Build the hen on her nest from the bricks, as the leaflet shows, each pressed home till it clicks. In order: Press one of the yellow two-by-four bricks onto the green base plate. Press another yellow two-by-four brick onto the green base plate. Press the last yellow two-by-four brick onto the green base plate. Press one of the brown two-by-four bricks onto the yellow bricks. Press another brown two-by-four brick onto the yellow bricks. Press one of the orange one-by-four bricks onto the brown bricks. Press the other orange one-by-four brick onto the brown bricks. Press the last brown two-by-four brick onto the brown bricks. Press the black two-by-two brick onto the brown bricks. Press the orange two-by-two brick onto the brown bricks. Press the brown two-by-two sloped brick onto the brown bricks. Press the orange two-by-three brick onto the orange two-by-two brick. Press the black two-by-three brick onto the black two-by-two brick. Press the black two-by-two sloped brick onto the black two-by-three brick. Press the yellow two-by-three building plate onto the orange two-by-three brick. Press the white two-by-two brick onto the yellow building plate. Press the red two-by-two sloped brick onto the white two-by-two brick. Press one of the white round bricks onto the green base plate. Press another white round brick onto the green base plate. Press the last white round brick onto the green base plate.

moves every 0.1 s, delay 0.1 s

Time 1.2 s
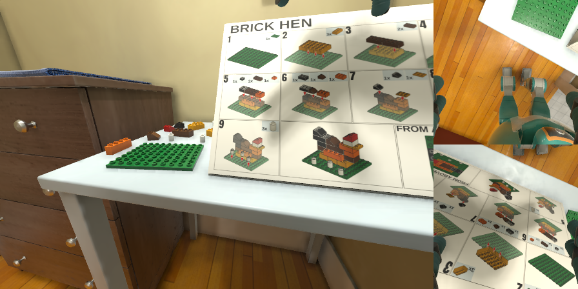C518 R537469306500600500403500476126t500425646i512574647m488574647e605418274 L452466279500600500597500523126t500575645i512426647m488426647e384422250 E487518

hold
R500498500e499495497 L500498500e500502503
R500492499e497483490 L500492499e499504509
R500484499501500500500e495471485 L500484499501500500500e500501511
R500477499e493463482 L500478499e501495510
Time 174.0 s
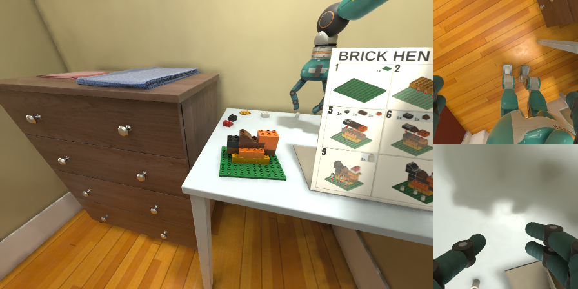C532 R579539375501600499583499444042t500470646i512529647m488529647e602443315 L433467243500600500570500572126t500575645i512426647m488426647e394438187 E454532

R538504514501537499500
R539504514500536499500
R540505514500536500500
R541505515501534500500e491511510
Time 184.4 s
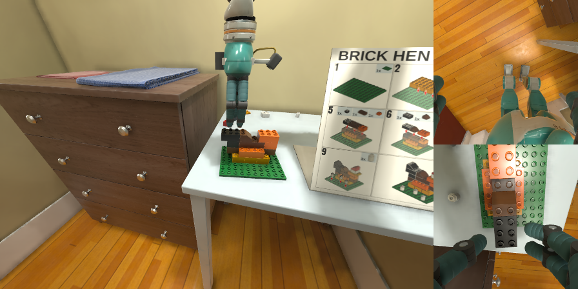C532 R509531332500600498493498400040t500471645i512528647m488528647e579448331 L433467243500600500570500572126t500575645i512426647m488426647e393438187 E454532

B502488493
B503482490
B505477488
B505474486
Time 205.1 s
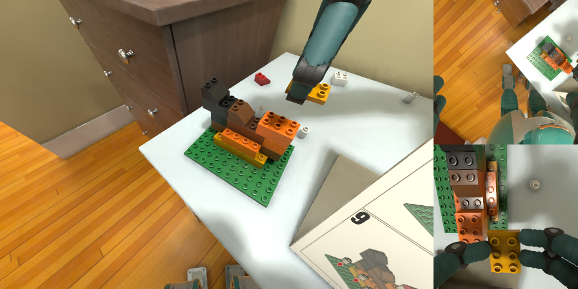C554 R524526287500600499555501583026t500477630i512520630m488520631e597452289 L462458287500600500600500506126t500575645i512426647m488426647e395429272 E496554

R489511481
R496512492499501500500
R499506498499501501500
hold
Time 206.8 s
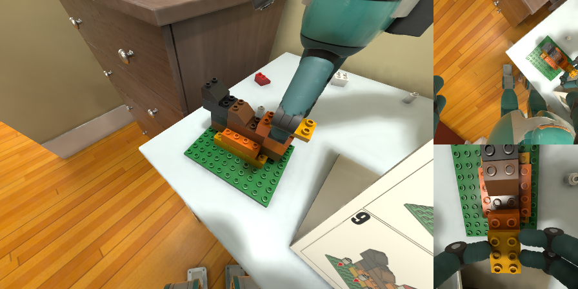C554 R522532281495600494557507582025t500477630i512519630m488519630e597458289 L462458287500600500600500506126t500575645i512426647m488426647e395430272 E496554

R500501499t500511495
R500502500
R500504500
R500507499
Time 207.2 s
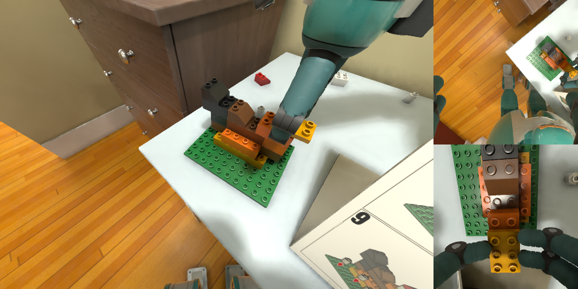C554 R521532281495600494557507582025t500477630i512519630m488519630e596458289 L462458287500600500600500506126t500575645i512426647m488426647e395429272 E496554

R501510499
R501511498
R501513498
R501514498
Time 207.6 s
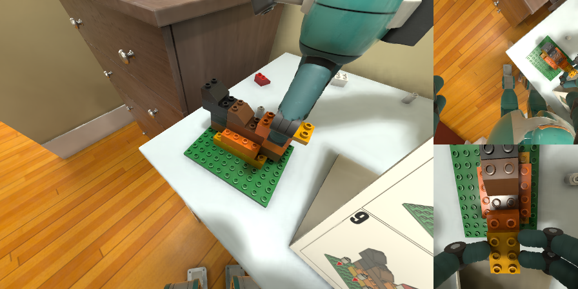C554 R521533282495600495557507582026t500477629i512519629m488519629e597459289 L462458287500600500600500506126t500575645i512426647m488426647e395430272 E496554

R501515498
hold
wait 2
R501505499
R501499500
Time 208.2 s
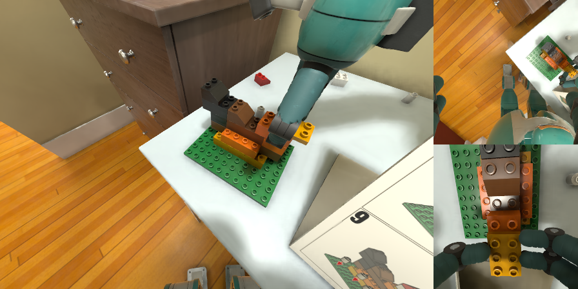C554 R521534281495600495557507582026t500477627i512520629m488520629e597459289 L462458287500600500600500506126t500575645i512426647m488426647e395430272 E496554

R501498501i500490497m500490497e499495501
hold
R500500500
hold
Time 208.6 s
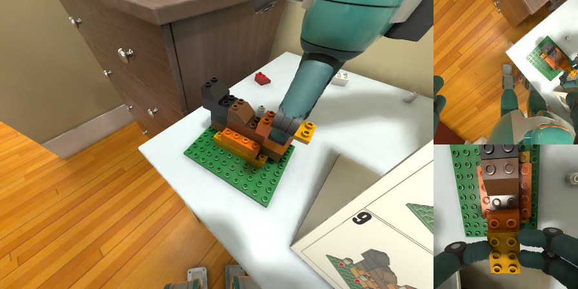C554 R522533281495600494557507582025t500477630i512519630m488519630e596458290 L462458287500600500600500506126t500575645i512426647m488426647e395429272 E496554

Rt500510495i500492497m500492497
Rt500506502i500498504m500498504
Rt500490513i500517515m500517515
Rt500466518i500541518m500541518
Rt500450513i500549511m500550511
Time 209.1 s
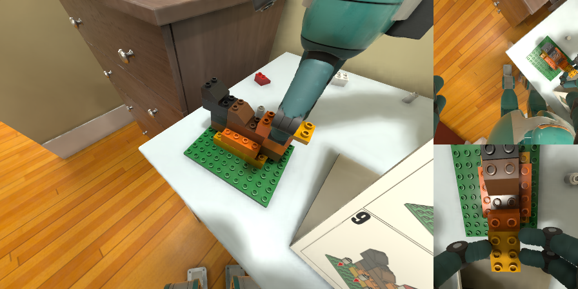C554 R521532281495600494557507582029t500477634i512523636m488523636e596457290 L462458287500600500600500506126t500575645i512426647m488426647e395429272 E496554

Rt500461503i500534502
hold
Rt500492497i500508498m500507498
Rm500503499
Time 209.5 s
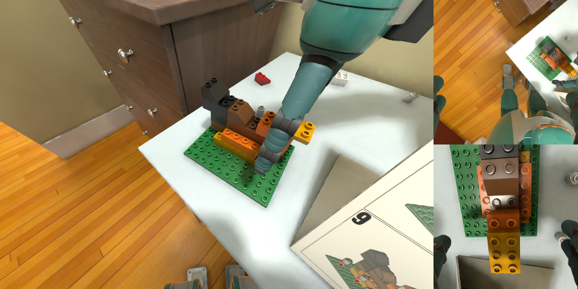C554 R521533281496600494557507582126t500428646i512569648m488572648e596458289 L462458287500600500600500506126t500575645i512426647m488426647e395429272 E496554

R500499500t500503499i500498499m500498499
R501490501t500514500i500489500m500489500
R503480503500499500500i500489500m500489500
R511474511t500510500i500489500m500489500
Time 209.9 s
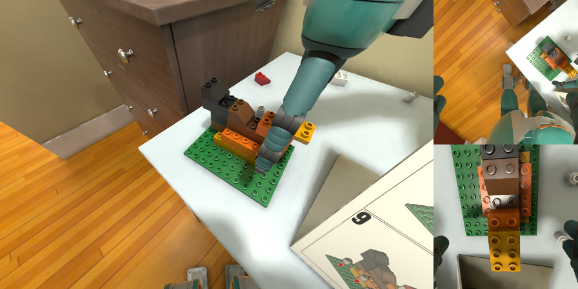C554 R522530282495600494557507582113t500435646i512565647m488566647e597455289 L462458287500600500600500506126t500575645i512426647m488426647e395429272 E496554

R521475522500498500500t500506499i500490499m500490499
R532487534500497499500t500504500i500490500m500490500
R539501541501496499500t500505500i500489500m500489500
R542509544501496499500t500506500i500488500m500488500
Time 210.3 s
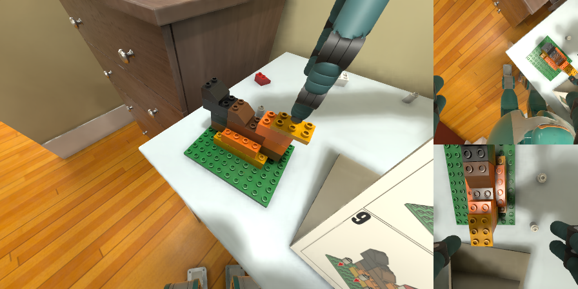C554 R530522290496600494554507584094t500443645i512554647m488555647e605450284 L462458287500600500600500506126t500575645i512426647m488426647e395429272 E496554

R542511544502495499500t500507500i500489500m500489500e518499485
R542511544502495499500t500508500i500488500m500489500e513499488
R542511544502494499500t500508500i500488500m500488500
R542512543502494499500t500509500i500488500m500488500
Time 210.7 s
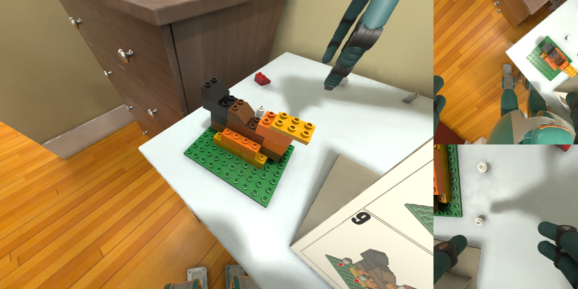C554 R548526309497600496549505587074t500450646i512541647m488542647e613450277 L462458287500600500600500506126t500575645i512426647m488426647e395429272 E496554

R541512543502494498500t500509500i500495500m500495500
R541511544502495498500t500509500i500496500m500495500
R541512543502496499500t500511500
R537515539502496500500t500503499i500495499m500494499
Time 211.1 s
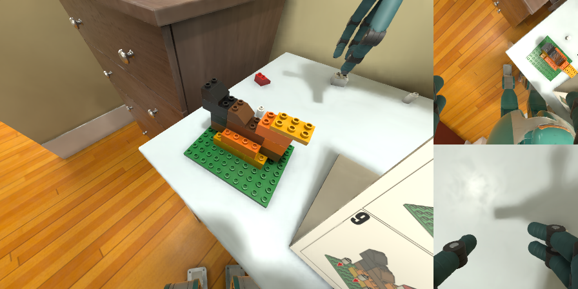C554 R566531328499600498542502591054t500461646i512531647m488532647e614453276 L462458287500600500600500506126t500575645i512426647m488426647e395429272 E496554

R531518533502497499500t500502500i500499500m500499500
R519519521501498499500t500503499i500497499m500498499
R509517510t500510499i500494499m500494499
R503511503t500501500i500500499m500500499
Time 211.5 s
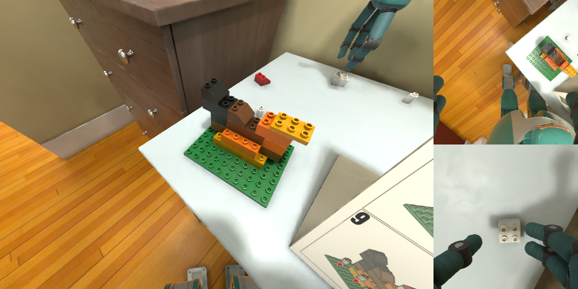C554 R579538342500600499538501593045t500466645i512528646m488528647e611458279 L462458287500600500600500506126t500575645i512426647m488426647e395429272 E496554

Rt500500501i500503501m500502501
Rt500498501i500504501m500504501
R499500499
R500501499
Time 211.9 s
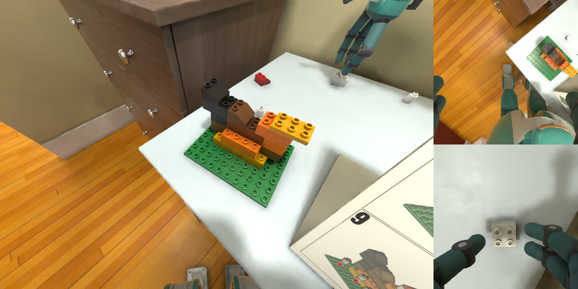C554 R580541343500600500538500593042t500469646i512529647m488528647e611460279 L462458287500600500600500506126t500575645i512426647m488426647e395429272 E496554

R503507497500501500500
R505515496
R504518496500501500500
R501517499
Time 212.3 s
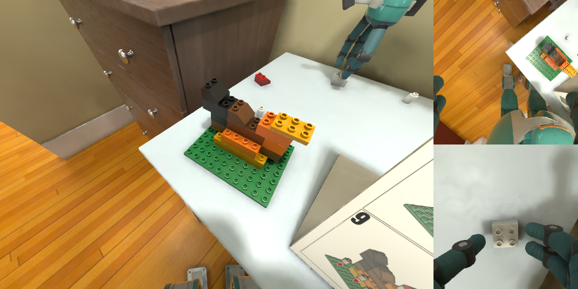C554 R581544342500600500538500592043t500469646i512529647m488529647e612461279 L462458287500600500600500506126t500575645i512426647m488426647e395430272 E496554

R500510500
hold
hold
Rt500505500i500496500m500496500
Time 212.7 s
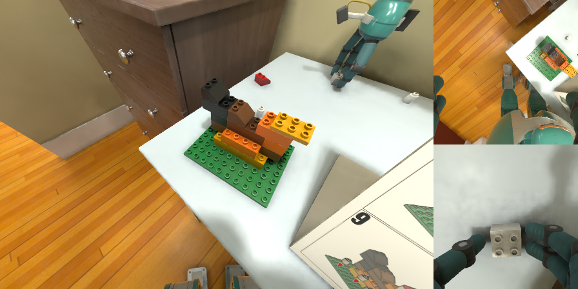C554 R581548341500600500539500592043t500469646i512529647m488529647e611463279 L462458287500600500600500506126t500575645i512426647m488426647e395429272 E496554

Rt500512500i500488500m500488500
Rt500504500i500498500m500498500
Rt500509497i500493498m500493498
Rt500519492i500485495m500485495
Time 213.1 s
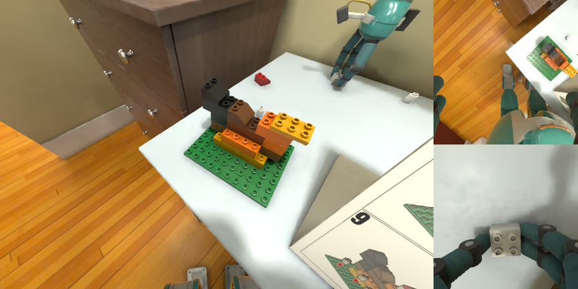C554 R581548341500600500539500592030t500476646i512523647m488524647e611463279 L462458287500600500600500506126t500575645i512426647m488426647e395429272 E496554

Rt500529486i500476491m500476491
Rt500529486i500476491m500476491
hold
hold
R499490498m500476491
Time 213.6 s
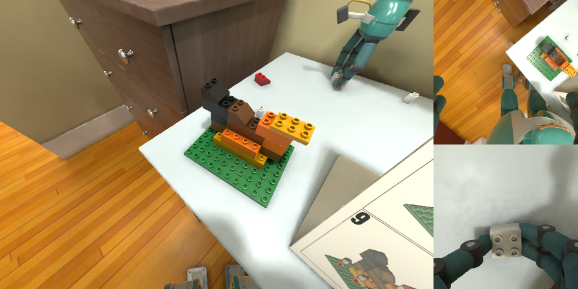C554 R581548341500600500539500592025t500479644i512521646m488521646e611463279 L462458287500600500600500506126t500575645i512426647m488426647e395429272 E496554

R495480495e505485497
R485473486500501500500
R474473474500502500500
R465476466500503500500
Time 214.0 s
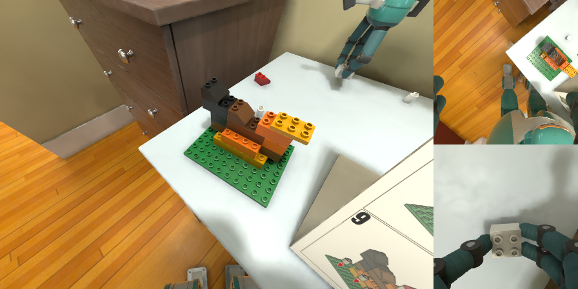C554 R579541338500600500539500592025t500479644i512521646m488521646e613458278 L462458287500600500600500506126t500575645i512426647m488426647e395429272 E496554

R460481461500504500500
R458483459500505500500
R459484459500505500500
R458484458500505500500
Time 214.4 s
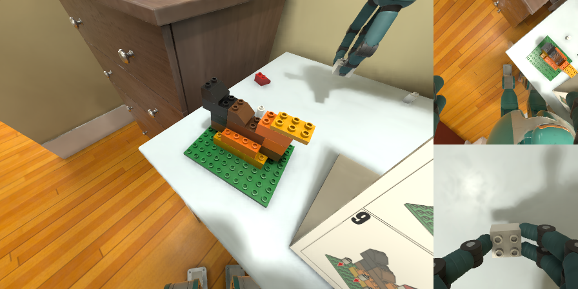C554 R562532322500600501544499590025t500479644i512521646m488521646e616452275 L462458287500600500600500506126t500575645i512426647m488426647e395429272 E496554

R458484458500506500500e490492509
R458484459500506500500e484492513
R459484459499505500500e481494515
R458484459499505501500e477496518
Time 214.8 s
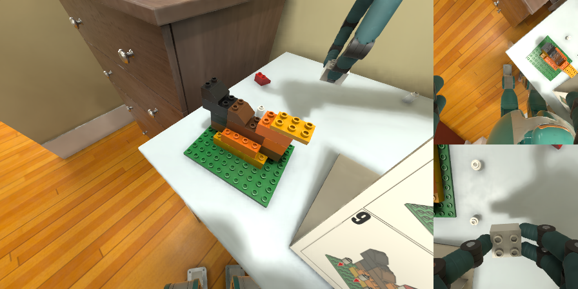C554 R542524302501600502552498585025t500479644i512521646m488521646e609448280 L462458287500600500600500506126t500575645i512426647m488426647e395429272 E496554

R459485459500505500500
R462490463500504500500
R467496468
R479506478499502500500
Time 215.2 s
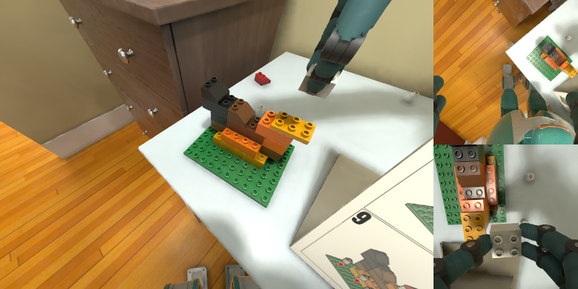C554 R527519287501600502557498582025t500479644i512521646m488521646e600448287 L462458287500600500600500506126t500575645i512426647m488426647e395429272 E496554

R490511490
R497509497
hold
hold
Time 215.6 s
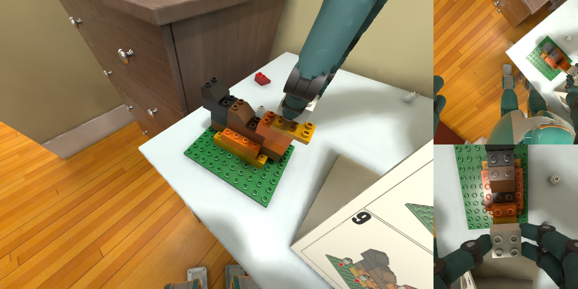C554 R521522281501600501558498581025t500479644i512521646m488521646e593451291 L462458287500600500600500506126t500575645i512426647m488426647e395429272 E496554

hold
R500503500
R500506500500499500500
R500507500
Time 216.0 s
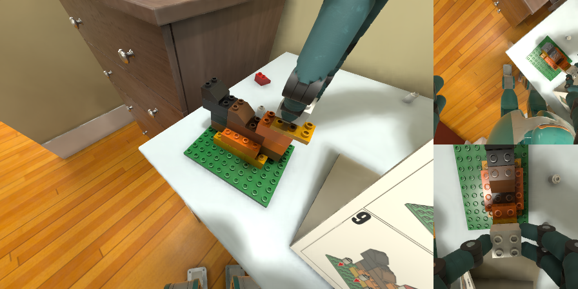C554 R521523281501600501558498581025t500479644i512521646m488521646e593451291 L462458287500600500600500506126t500575645i512426647m488426647e395429272 E496554

R500506500
R500506500
R500506500
hold
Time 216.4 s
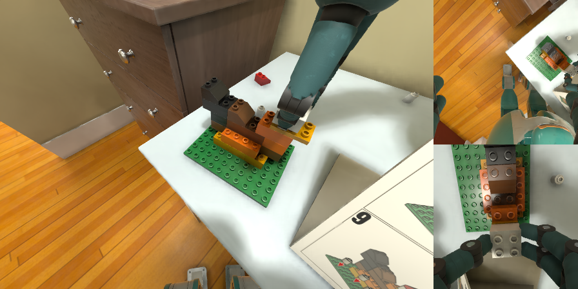C554 R521526281501600502557498582025t500479644i512521646m488521646e592453291 L462458287500600500600500506126t500575645i512426647m488426647e395429272 E496554

hold
R500506499
R500510498501500500500
R501512498
R501512498
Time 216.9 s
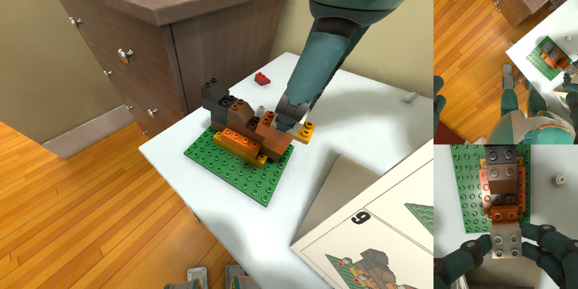C554 R521527281501600503557497582025t500479644i512521646m488521646e592454291 L462458287500600500600500506126t500575645i512426647m488426647e395429272 E496554

R501513498
R502514498
hold
hold
hold
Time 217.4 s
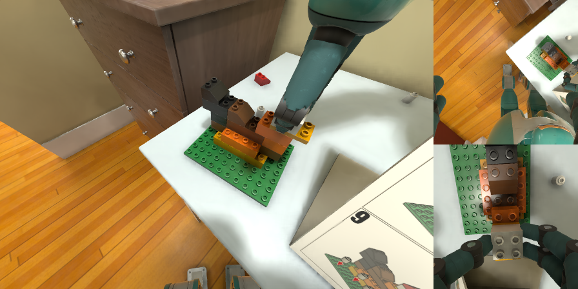C554 R521527281501600504557496582025t500480643i512522645m488522646e592455292 L462458287500600500600500506126t500575645i512426647m488426647e395430272 E496554

R501506500
R500500501498500499500t500521491i500481494m500481494
R500499500t500507498i500493499m500493499e498495500
R500499500t500500499i500501500m500501500
Rt500499500i500502500m500502500
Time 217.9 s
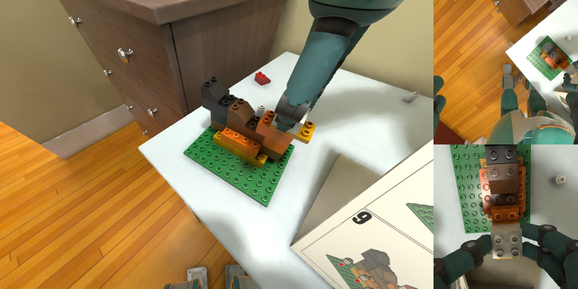C554 R521527281502600502557497582026t500479644i512522646m488522646e592454292 L462458287500600500600500506126t500575645i512426647m488426647e395429272 E496554

Rt500498499i500503499m500503499
hold
Ri500502500m500502500
R500498500
R500489500t500499500
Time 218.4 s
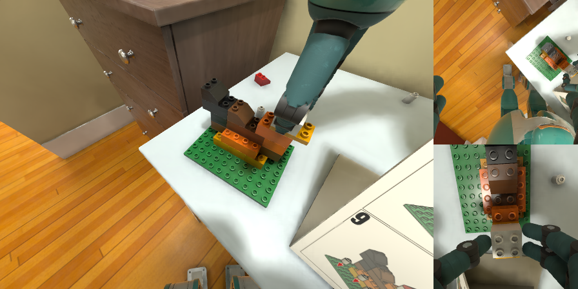C554 R521527281502600502557497582032t500476643i512526645m488526646e592453291 L462458287500600500600500506126t500575645i512426647m488426647e395429271 E496554

R500480503500501500500t500497501i500501500m500502500
R501478511500507500500t500496502i500502501
R503481519500514500500t500495502i500503501m500502501
R504491530499524500500m500502500
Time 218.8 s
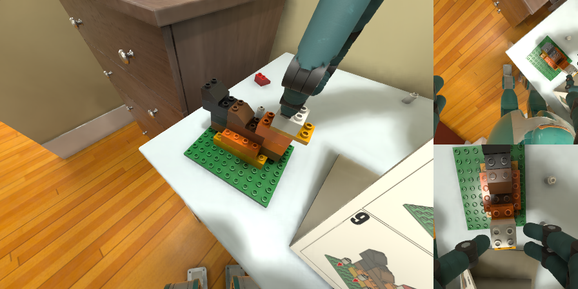C554 R521520283502600502561497579036t500474644i512527646m488527646e593449291 L462458287500600500600500506126t500575645i512426647m488426647e395429272 E496554

R505501538499532500500
R506509540500536500500m500501500
R505512538500538500500t500499500e501506501
R505514536500539501500e498506502
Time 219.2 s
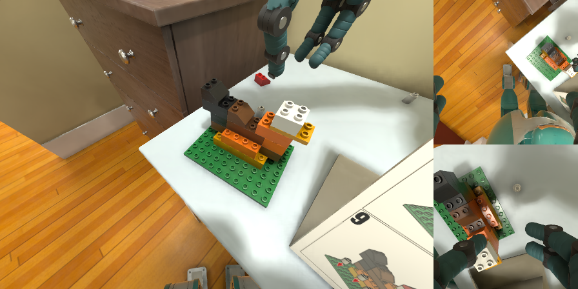C554 R523519300502600500592498540041t500471645i512529647m488529646e595450290 L462458287500600500600500506126t500575645i512426647m488426647e395430272 E496554

R504514536501540501500
R505513535501540500500
R505512534500540500500
R505513535501541500500
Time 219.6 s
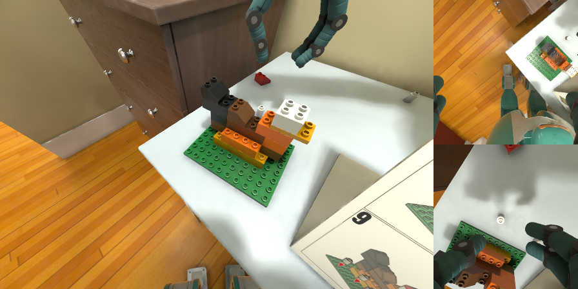C554 R525524313501600499599499489042t500470645i512529647m488530647e594452291 L462458287500600500600500506126t500575645i512426647m488426647e395429272 E496554

R504513536501540500500
R504514537501538500500
R505515538501537500500
R505519535501532500500
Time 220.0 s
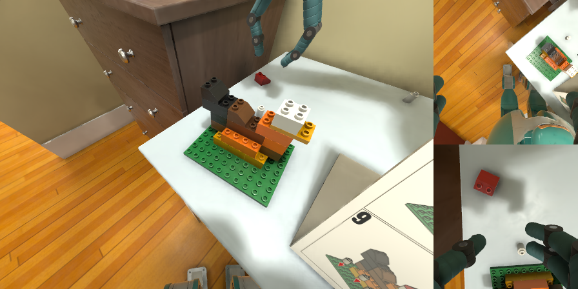C554 R527529329500600499576499435042t500470645i512529647m488530647e590456293 L462458287500600500600500506126t500575645i512426647m488426647e395429272 E496554

R504521529501525500500
R503520519501515500500
R501517509501507500500
R501511503
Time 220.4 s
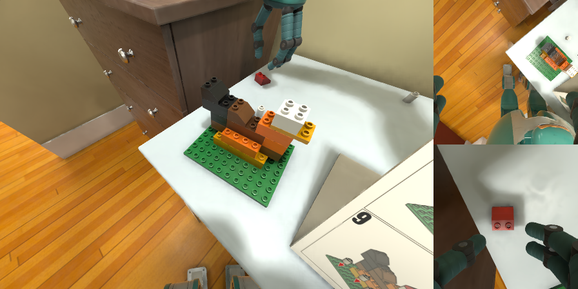C554 R529538341500600499547499412042t500470645i512529647m488530647e584462294 L462458287500600500600500506126t500575645i512426647m488426647e395429272 E496554

hold
R500500500
hold
R500501500
R500509500
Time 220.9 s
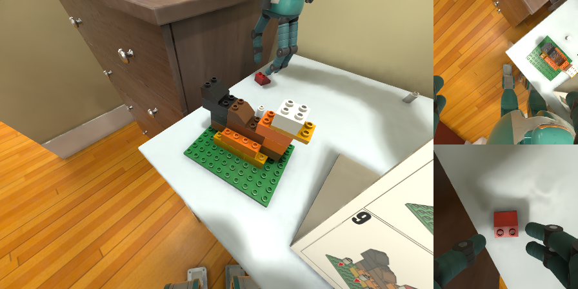C554 R529540342500600500545500411042t500470645i512529647m488530647e583464295 L462458287500600500600500506126t500575645i512426647m488426647e395429272 E496554

R501517500
R501521500
R501518501
R500511500
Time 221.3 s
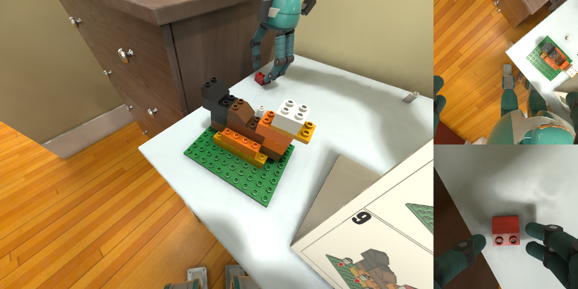C554 R529546342500600500545500411042t500470645i512529647m488530647e582467294 L462458287500600500600500506126t500575645i512426647m488426647e395429272 E496554

hold
hold
Rt500504500i500495500m500496500
Rt500511500i500488500m500488500
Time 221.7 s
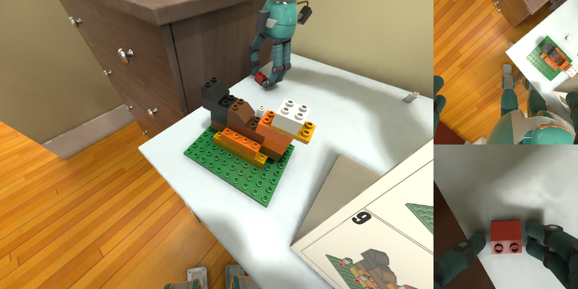C554 R529549342500600500545500411041t500471645i512528647m488529647e582469294 L462458287500600500600500506126t500575645i512426647m488426647e395429272 E496554

Rt500511500m500488500
Rt500504499i500496499m500497499
Rt500509496i500493497m500494497
Rt500516494i500488496m500489496
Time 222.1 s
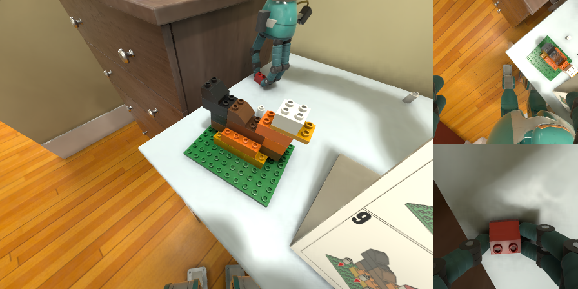C554 R529549342500600500545500411029t500476646i512522647m488522647e582469294 L462458287500600500600500506126t500575645i512426647m488426647e395429272 E496554

Rt500517494i500487496m500488496
Rm500487496
Ri500487495
hold
hold
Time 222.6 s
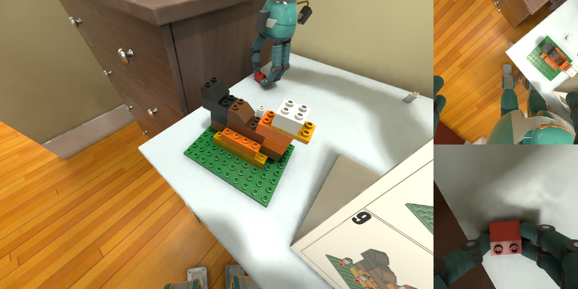C554 R529549342500600500545500411026t500478645i512521646m488522646e582469294 L462458287500600500600500506126t500575645i512426647m488426647e395429272 E496554

R500490498
R500479495500499500500e506484500
R499474488500493500500
R498475480500486500500
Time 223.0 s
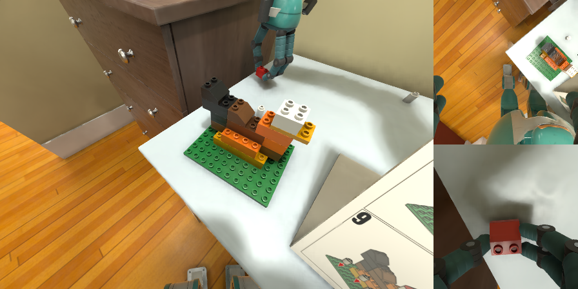C554 R529542340500600501549500413026t500478645i512521646m488522646e584463294 L462458287500600500600500506126t500575645i512426647m488426647e395429272 E496554

R497478471499477500500
R496478466499469500500
R496480463500464500500
R496482464500462500500
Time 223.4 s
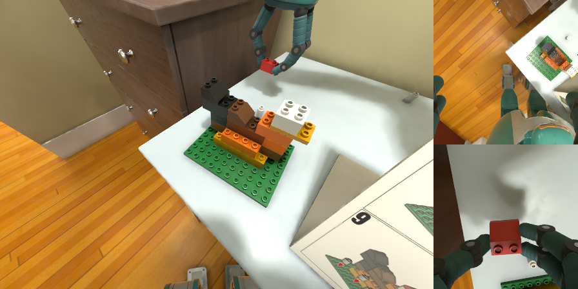C554 R528534328500600500576500435026t500478645i512521646m488522646e590459292 L462458287500600500600500506126t500575645i512426647m488426647e395429272 E496554

R496484465499460500500
R496484466499460500500
R496484466500460500500
R496484466500460500500e505487497
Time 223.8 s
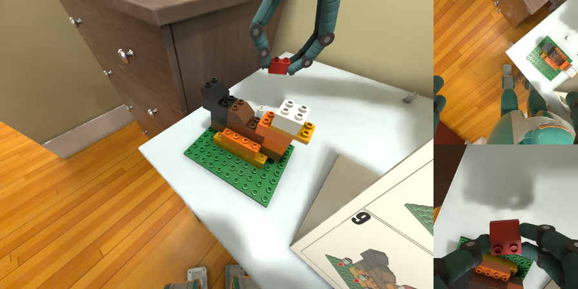C554 R526527313500600501599500489026t500478645i512521646m488522646e595454290 L462458287500600500600500506126t500575645i512426647m488426647e395429272 E496554

R496484466500460500500e504487497
R496484465499461500500e503489497
R495483464499462500500e501490498
R496484462500464500500e500490499
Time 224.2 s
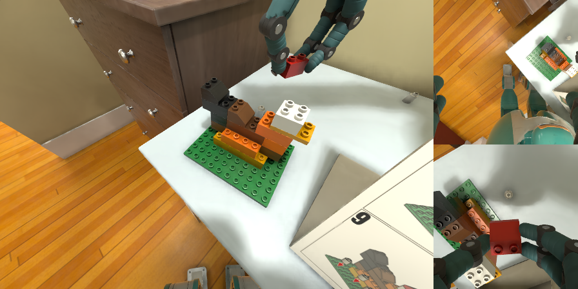C554 R524520297500600501589500546026t500478645i512521646m488522646e597449289 L462458287500600500600500506126t500575645i512426647m488426647e395429272 E496554

R496488463500469500500
R496493466499476500500
R497502476499485500500
R498510487500493500500
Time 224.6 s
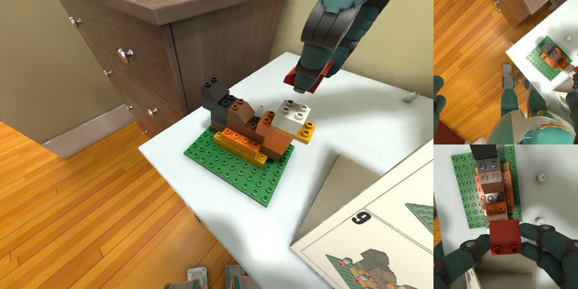C554 R523515282499600501562500578026t500478645i512521646m488522646e596445289 L462458287500600500600500506126t500575645i512426647m488426647e395429272 E496554

R499509495
hold
hold
hold
R500503500499500500500
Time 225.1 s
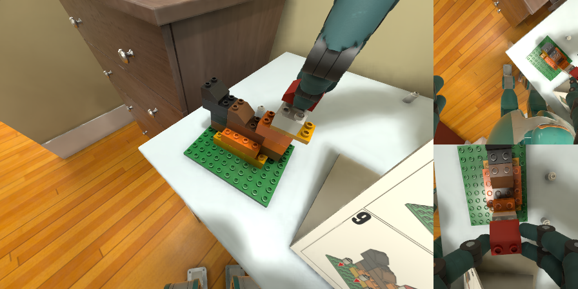C554 R522518280499600501559499580026t500478645i512521646m488522646e595447290 L462458287500600500600500506126t500575645i512426647m488426647e395429272 E496554

R500506501498500499500
R500506501499500499500
R500505500
R500505499
